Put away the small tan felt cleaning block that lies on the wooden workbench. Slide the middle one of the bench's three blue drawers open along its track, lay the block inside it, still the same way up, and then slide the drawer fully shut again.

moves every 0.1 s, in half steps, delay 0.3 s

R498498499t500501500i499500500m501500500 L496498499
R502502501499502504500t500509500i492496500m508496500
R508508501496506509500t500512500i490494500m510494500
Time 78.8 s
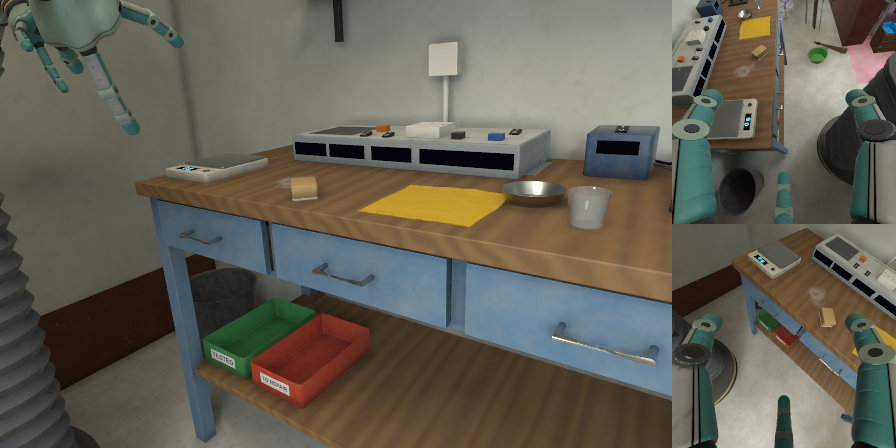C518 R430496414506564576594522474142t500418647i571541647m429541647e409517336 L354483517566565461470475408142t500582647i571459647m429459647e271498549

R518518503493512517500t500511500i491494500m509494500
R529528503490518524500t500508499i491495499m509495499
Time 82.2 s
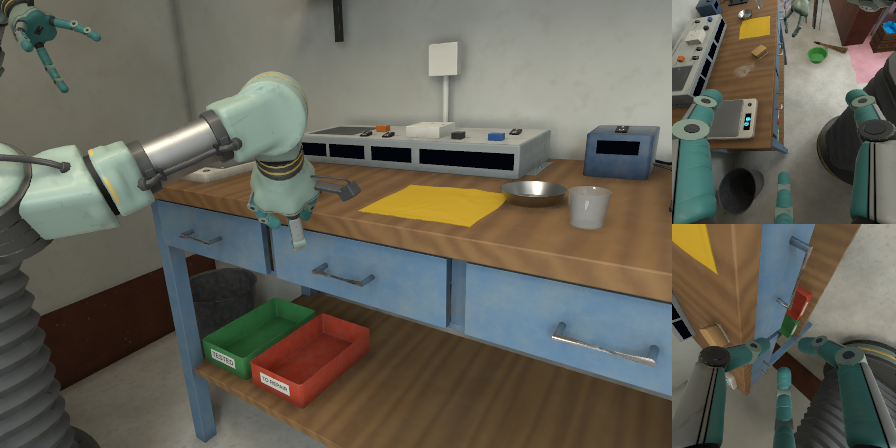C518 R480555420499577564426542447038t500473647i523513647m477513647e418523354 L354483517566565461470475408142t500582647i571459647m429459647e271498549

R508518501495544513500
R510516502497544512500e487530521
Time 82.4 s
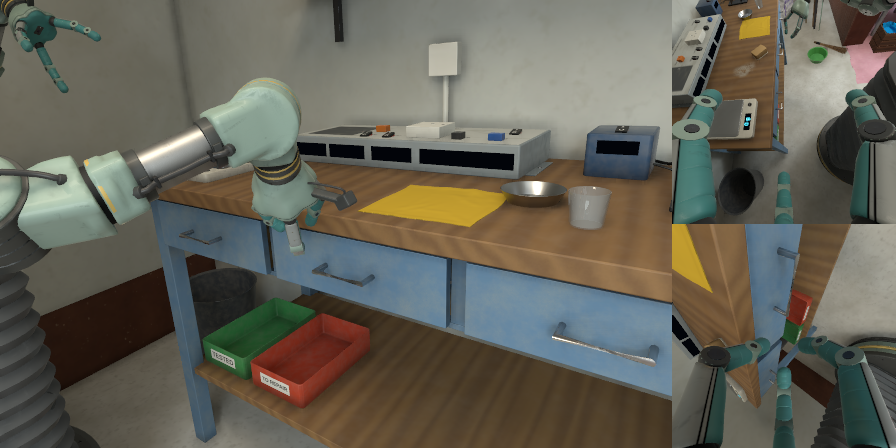C518 R482557420506578562417538460038t500473647i523513647m477513647e416527355 L354483517566565461470475408142t500582647i571459647m429459647e271498549

R507518503497542512500e489526517
R509518504496542511500e494512509
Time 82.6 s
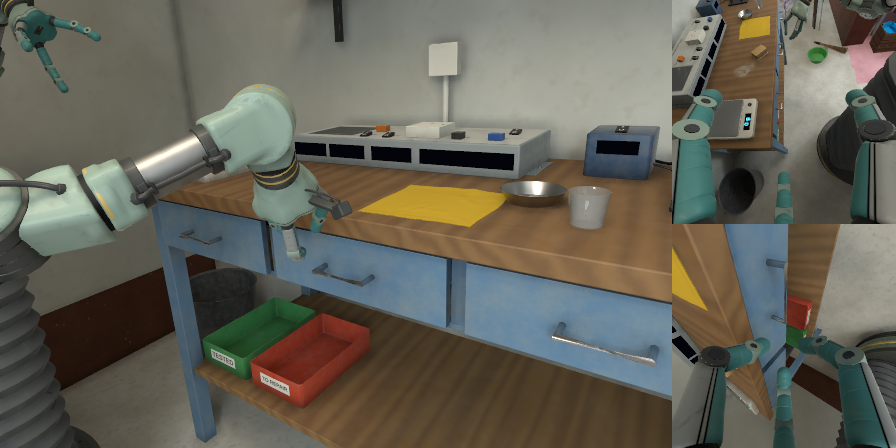C518 R483559420511580560410533472038t500473647i523513647m477513647e415529356 L354483517566565461470475408142t500582647i571459647m429459647e271498549

R510518502496542511500e501498498
R510516502496540511500e503494497
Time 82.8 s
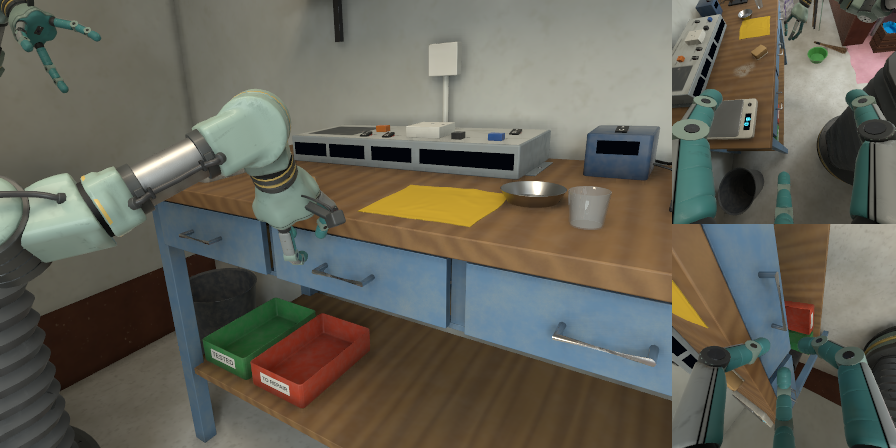C518 R485561420516580557406530484038t500473647i523513647m477514647e413532358 L354483517566565461470475408142t500582647i571459647m429459647e271498549

R506514502498536510500e504494500
R504508501497528507500e504496501
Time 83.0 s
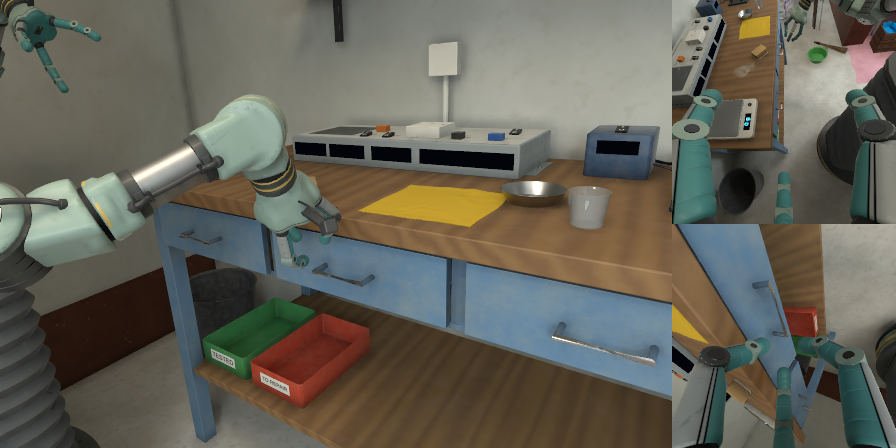C518 R486563420520582553403526497038t500473647i523513647m477514647e413532357 L354483517566565461470475408142t500582647i571459647m429459647e271498549

R502504501499518504500e504494500
R500500500499508502500
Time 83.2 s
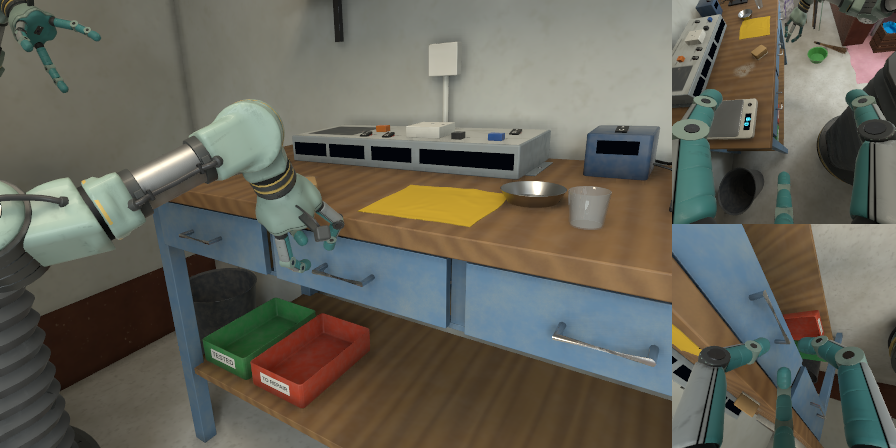C518 R487565420523583550403522509038t500473647i523513647m477513647e413531357 L354483517566565461470475408142t500582647i571459647m429459647e271498549

hold
R498498499
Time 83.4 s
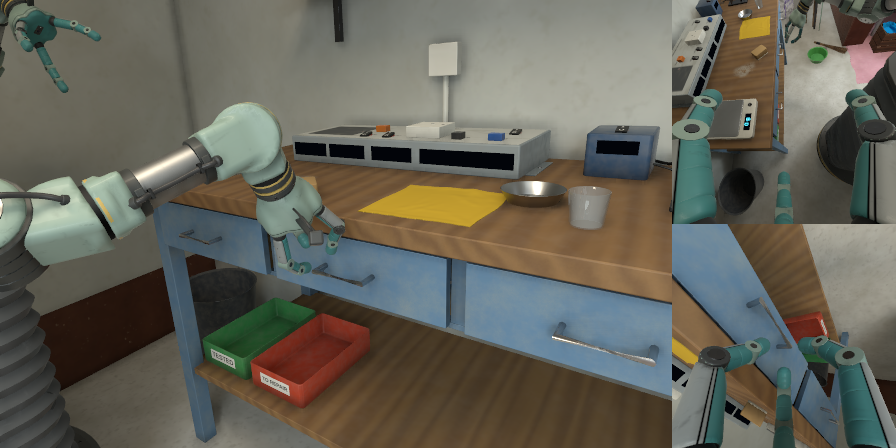C518 R488566420526584547403521515038t500473647i523513647m477514647e413531357 L354483517566565461470475408142t500582647i571459647m429459647e271498549

hold
hold
